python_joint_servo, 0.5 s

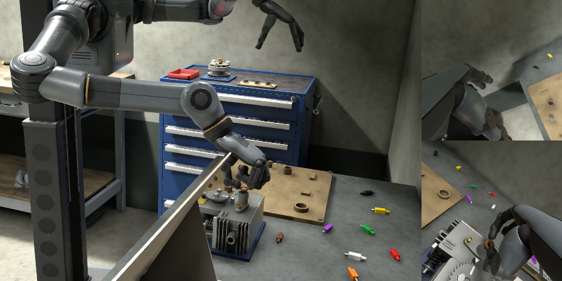R joints -7 70 -3 104 53 -51 27, 532 -510 110, 1 0 -100, 99 -16 1, 6, tips 17 30 107, 25 59 109, 6 45 64, -13 42 57. L joints 80 39 -57 104 55 -95 74, 606 -12 362, 0 0 -100, -100 0 0, 96, tips 17 13 122, 29 -106 123, 6 -107 125, -18 -107 121. Torso joints 746. Base. Camera 523 -1417 522, -7 95 -32, 99 9 4
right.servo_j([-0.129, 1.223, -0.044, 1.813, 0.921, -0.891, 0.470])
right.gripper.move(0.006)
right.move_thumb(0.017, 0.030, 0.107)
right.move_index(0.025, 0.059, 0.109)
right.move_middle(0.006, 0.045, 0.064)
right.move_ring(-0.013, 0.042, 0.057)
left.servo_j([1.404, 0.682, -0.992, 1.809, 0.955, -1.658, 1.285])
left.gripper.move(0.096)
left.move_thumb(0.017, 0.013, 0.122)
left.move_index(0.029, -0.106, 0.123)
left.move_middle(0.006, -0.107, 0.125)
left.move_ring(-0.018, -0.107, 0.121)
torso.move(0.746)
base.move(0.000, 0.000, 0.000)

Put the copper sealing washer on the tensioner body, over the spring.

right.servo_j([-0.131, 1.209, -0.053, 1.803, 0.910, -0.873, 0.467])
right.gripper.move(0.000)
right.move_thumb(0.018, 0.036, 0.105)
right.move_index(0.024, 0.052, 0.105)
right.move_middle(0.006, 0.044, 0.064)
right.move_ring(-0.013, 0.043, 0.057)
